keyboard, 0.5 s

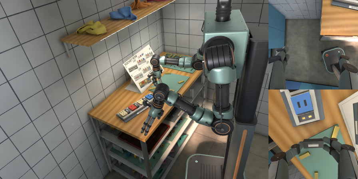R 58 925 1380, 0 100 0, -47 0 88, 49, tips 0 -33 145, 12 33 146, -12 33 147. L -21 795 809, -28 96 8, 60 11 79, 126, tips 0 75 145, 12 -74 147, -12 -74 147. Base. Camera 1011, -9 56 82, 99 15 0

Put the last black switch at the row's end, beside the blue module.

R> a47 f11 s45 q8 x15
